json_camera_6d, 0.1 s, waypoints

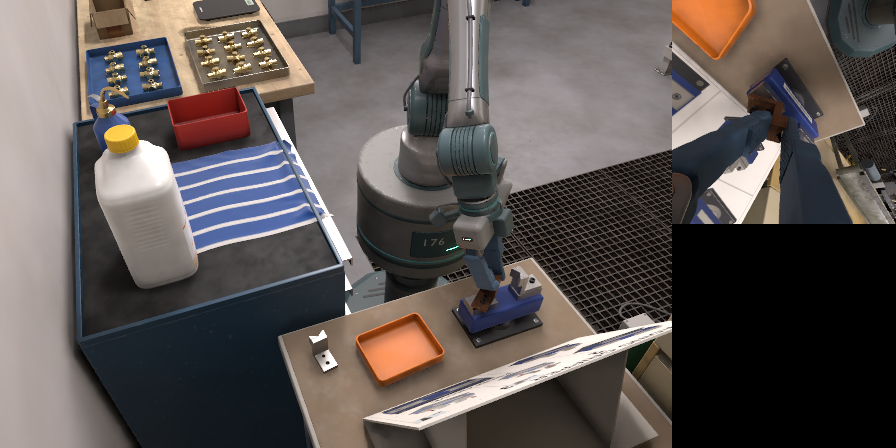R 275 89 948, 30 80 51, 54 -59 60, 17. Base. Camera 841, -2 -72 -69
{"arm": {"position": [0.275, 0.089, 0.948], "rotation": [-0.784, -0.094, 0.614, 0.541, -0.588, 0.601], "gripper": 0.017}, "base": [0.000, 0.000, 0.000]}

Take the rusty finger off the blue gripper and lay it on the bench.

{"arm": {"position": [0.274, 0.075, 0.935], "rotation": [-0.785, -0.093, 0.613, 0.541, -0.586, 0.603], "gripper": 0.000}, "base": [0.001, 0.000, 0.000]}
